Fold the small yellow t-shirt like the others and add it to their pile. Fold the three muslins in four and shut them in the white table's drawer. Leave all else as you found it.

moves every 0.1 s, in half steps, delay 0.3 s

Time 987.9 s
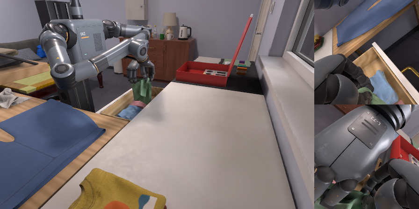C528 R489585488500600500541500591000t518549619i525562624m506560624r487556621e408557417 L469590497500600501540499592000t517452619i525439624m506441624r487444621e484532606

R485508472 L485502472
R487508471 L486502473497500499500
R489514474 L488508477
R491520477 L490516480
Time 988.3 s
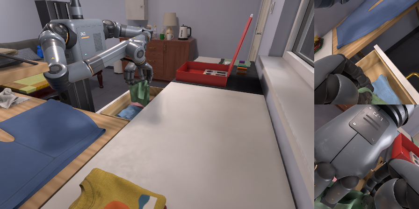C528 R486587481500600500540500591000t518549619i525562624m506560624r487556621e403556414 L466590490500600501540499592000t517452619i525439624m506441624r487444621e487535599

R490524480 L491520482
R491524482 L492520484
R496524493 L497522495e500506493
R503524505 L501524506
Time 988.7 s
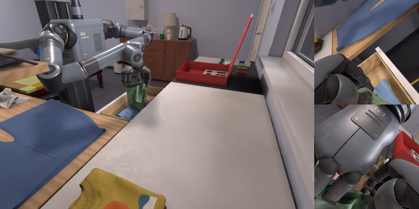C528 R484590476500600500540500591000t518549619i525562624m506560624r487556621e398557412 L464593485500600500540500592000t517452619i525439624m506441624r487444621e487538594

R506526513 L504524511
R506526513 L506524513
R506524517 L506522517
R508522521 L507520519
